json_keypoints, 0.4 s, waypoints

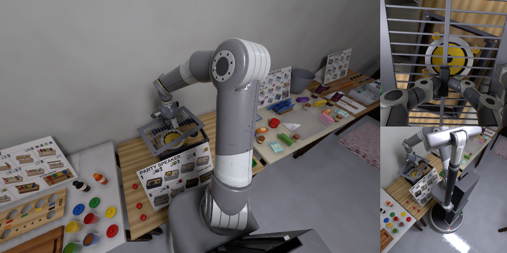R 565 68 305, 0 1 -100, 95 31 0, 10, tips 0 -17 174, 30 96 176, 0 16 177, -30 95 176. Base. Camera 13 132 942, 61 -21 -77, -32 -95 0
{"arm": {"points": [565.1, 67.5, 425.2, 550.4, 63.4, 305.2, 579.2, 72.9, 305.2], "thumb": [0.0, -17.2, 174.5], "index": [30.3, 95.8, 175.6], "middle": [0.0, 16.5, 177.2], "ring": [-30.3, 95.0, 176.0]}, "base": [0.0, 0.0, 0.000]}

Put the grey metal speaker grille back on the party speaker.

{"arm": {"points": [585.3, 19.7, 364.6, 575.5, 18.8, 244.6, 595.4, 20.6, 244.6], "thumb": [0.0, 17.0, 153.9], "index": [30.3, 96.0, 175.5], "middle": [0.0, -36.6, 140.2], "ring": [-30.3, 94.8, 176.1]}}
